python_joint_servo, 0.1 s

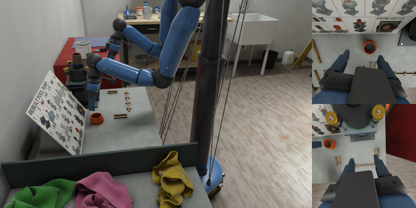R joints -6 -5 135 0 -110 0, 423 -181 239, 33 3 -94, 10 -99 1, 58. L joints -17 11 97 -2 -101 7, 504 89 129, 12 -1 -99, -16 -99 -1, 86. Torso joints 736. Base. Camera 365 1144 724, -14 -85 -50, -99 16 1
right.servo_j([-0.103, -0.094, 2.357, -0.005, -1.927, -0.005])
right.gripper.move(0.058)
left.servo_j([-0.303, 0.184, 1.694, -0.028, -1.761, 0.130])
left.gripper.move(0.086)
torso.move(0.736)
base.move(0.000, 0.000, 0.000)

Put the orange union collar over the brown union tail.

right.servo_j([-0.104, -0.117, 2.360, -0.005, -1.920, -0.003])
left.servo_j([-0.330, 0.233, 1.523, -0.014, -1.712, 0.390])
